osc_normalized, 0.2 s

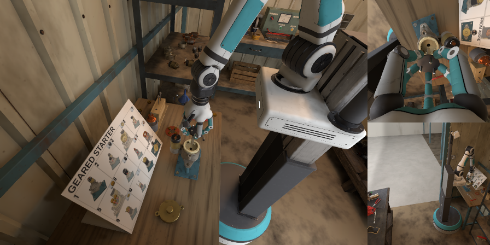R 370 197 1008, 0 -1 -100, 41 -91 1, 43, tips 0 -30 146, 28 -9 146, 17 24 147, -18 24 146, -28 -10 146. Camera 325 665 1498, 14 -70 -70, -96 -27 8

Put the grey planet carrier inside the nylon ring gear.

[0.001, 0.001, -0.120, -0.003, 0.000, 0.013, 0.64, 0.000, 0.000, 0.000, 0.000, 0.000, 0.000, 0.000, 0.000, 0.000, 0.000, 0.000, 0.000, 0.000, 0.000, 0.000]
